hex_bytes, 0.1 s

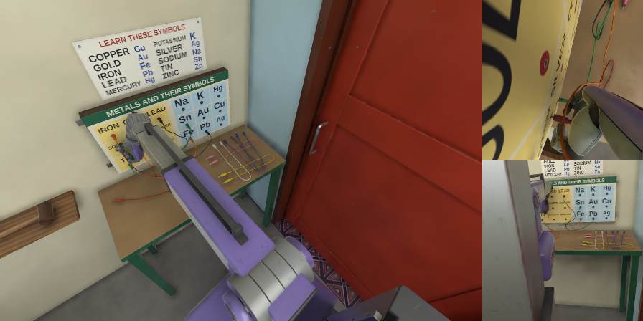R -502 664 627, -91 42 -8, 40 90 16, 2, tips 17 32 104, 18 64 105, 7 35 83, -9 31 74, -19 32 68. Base. Camera 855, 0 74 67, 100 0 0

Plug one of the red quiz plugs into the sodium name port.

7F68047F3800800800F4D800800800800800800804809816800800800800800800800800800
